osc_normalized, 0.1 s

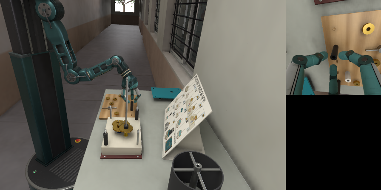R 456 182 84, 8 13 -99, -100 5 -7, 29, tips 0 -23 152, 20 11 152, -20 11 152. Base. Camera 954 -629 586, -42 80 -44, 87 49 6

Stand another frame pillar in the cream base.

[0.005, -0.001, -0.033, 0.000, 0.000, 0.000, 0.61, 0.000, 0.000, 0.000, 0.000, 0.000, 0.000, 0.000, 0.000, 0.000, 0.000, 0.000, 0.000]
